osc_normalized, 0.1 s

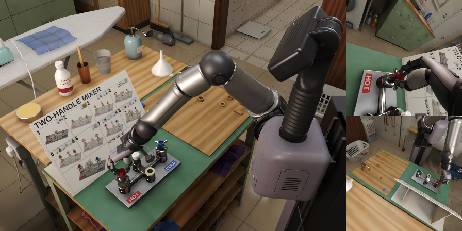R 542 -52 125, 0 0 -100, 97 25 0, 17, tips 13 25 105, 20 53 106, 5 54 105, -8 36 47. Base. Camera 302 625 1000, 7 -74 -67, -100 -9 -1

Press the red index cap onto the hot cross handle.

[-0.002, 0.000, -0.015, 0.000, 0.000, 0.000, 0.98, 0.006, 0.038, -0.019, 0.000, -0.019, -0.006, 0.000, -0.019, -0.006, 0.000, 0.000, 0.000, 0.000, 0.000, 0.000]
